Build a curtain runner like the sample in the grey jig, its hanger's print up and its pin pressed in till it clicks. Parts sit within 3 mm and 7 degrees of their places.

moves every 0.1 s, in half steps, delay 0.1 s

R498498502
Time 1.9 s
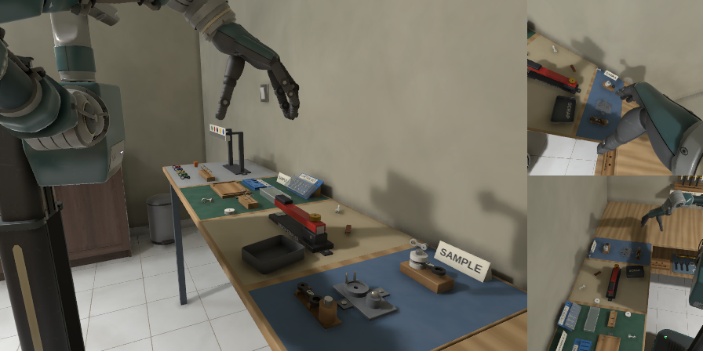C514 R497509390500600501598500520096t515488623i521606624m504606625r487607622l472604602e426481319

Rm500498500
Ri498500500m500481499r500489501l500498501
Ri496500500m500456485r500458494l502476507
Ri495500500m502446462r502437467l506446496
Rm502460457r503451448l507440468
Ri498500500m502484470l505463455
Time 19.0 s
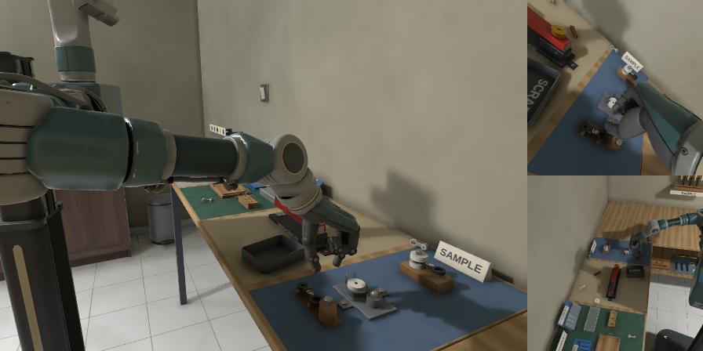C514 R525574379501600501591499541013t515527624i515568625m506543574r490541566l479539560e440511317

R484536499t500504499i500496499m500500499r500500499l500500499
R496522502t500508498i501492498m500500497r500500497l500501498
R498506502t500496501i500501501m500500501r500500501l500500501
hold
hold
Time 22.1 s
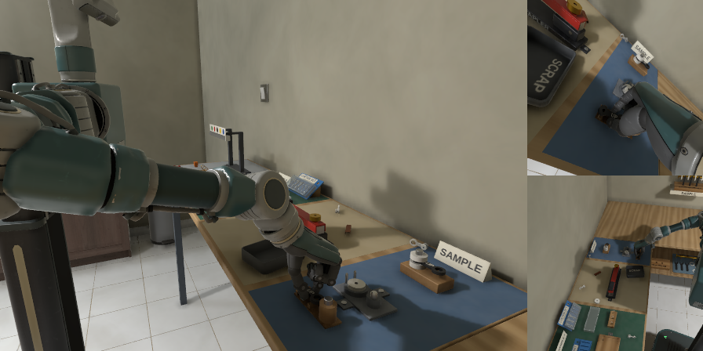C514 R520584378500600501591500541000t515536624i516557626m506544565r491541558l479541552e437513316

R534432503
R568450501m500501499r500502499l500501499e545480519
R592478501e570478533
R594506503e573484538
R578524502
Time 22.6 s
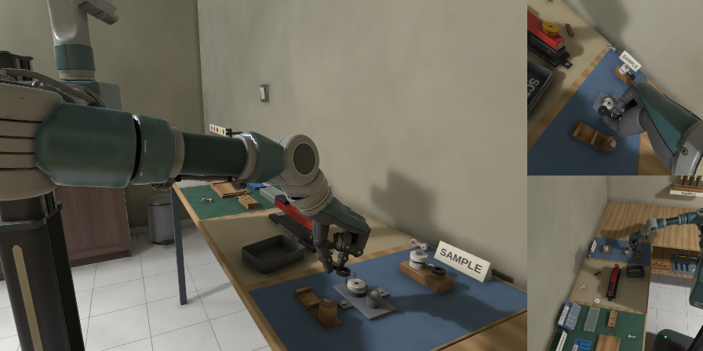C514 R533573377500600501591500541000t515536624i516557626m506545563r490542556l478542551e446509320

R544532501498498498500
R516534501
R500522500
hold
hold
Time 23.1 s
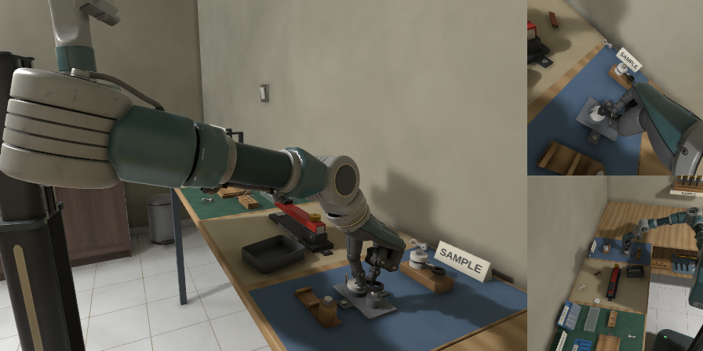C514 R545581377500600500591500542000t515536624i516557626m506545563r490543556l478542551e455509325

hold
R496504502502506498500
R496510502504512496500
R494512502
R496510502
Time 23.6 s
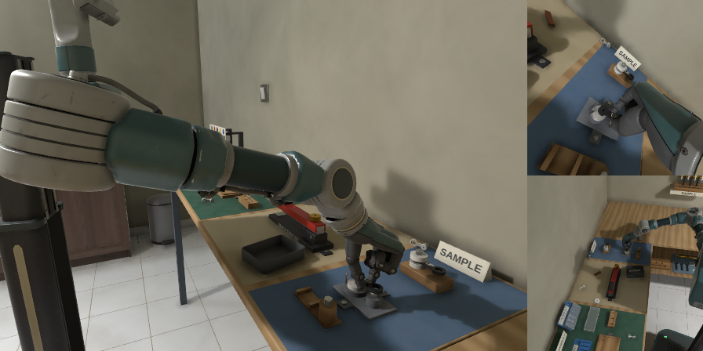C514 R545582377501600502593498538000t515536624i516557626m506545563r490543556l478542551e455510325

R498510502
R498510502
hold
hold
hold
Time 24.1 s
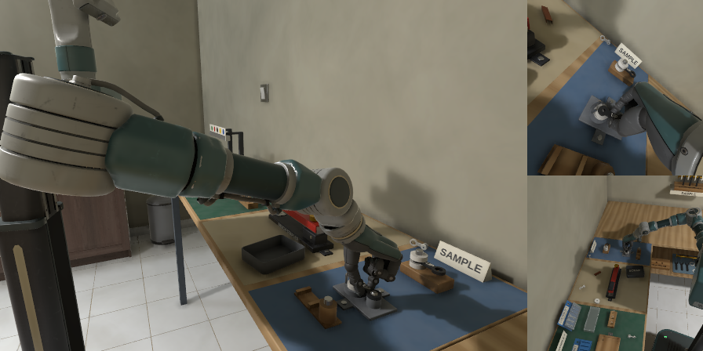C514 R545585377502600502593497537000t515536624i516557626m506545563r490543556l478542551e455511325

Rt501507498i501493498
Rt500499500i500499500
Ri500501500
Rt500499500i500501500
Rt500498500i500502500
Rt500498500i499503500
Rt500495500i499506500m500498503r500500503l500499503
Rt500497500i499504500m500497505r500499504
Rm500499507r500498507l501498506
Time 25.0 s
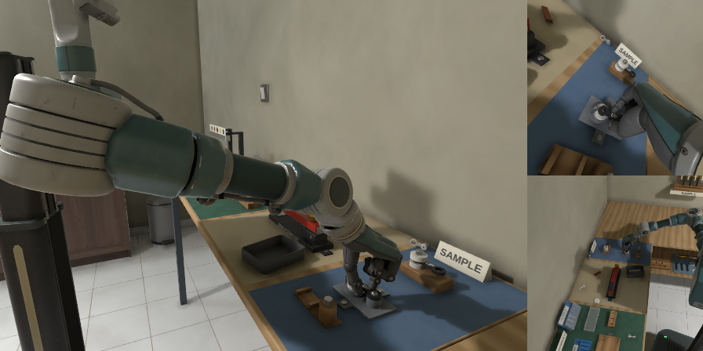C514 R545585377502600502593497537008t514530624i515563626m506543565r490543558l478541552e455511325

Rl500499503
Ri500500499m500500503r500501503
Rm500500502r500500502l500500502
Rm500500502r500500502
Rm500500502
Rr500499501l500500501
